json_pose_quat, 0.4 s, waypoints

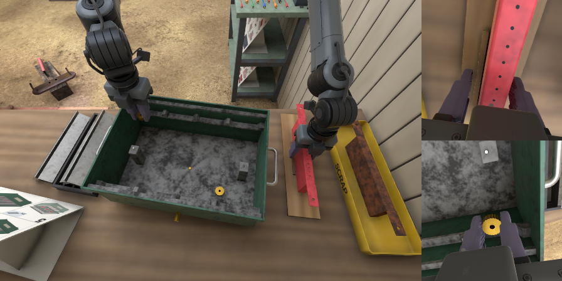R 209 -210 170, 0 0 -100, -8 -100 0, 24. L 227 274 45, 0 -1 -100, -2 -100 1, 50. Base. Camera 558 24 640, -51 -6 -86, -9 100 -1
{"right": {"position": [0.209, -0.210, 0.170], "rotation": [0.001, 0.999, -0.042, 0.000], "gripper": 0.024}, "left": {"position": [0.227, 0.274, 0.045], "rotation": [0.003, 1.000, -0.010, 0.002], "gripper": 0.050}, "base": [0.000, 0.000, 0.000]}

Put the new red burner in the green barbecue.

{"right": {"position": [0.209, -0.210, 0.169], "gripper": 0.000}, "left": {"position": [0.227, 0.274, 0.043], "rotation": [0.000, 1.000, -0.003, 0.001], "gripper": 0.000}}
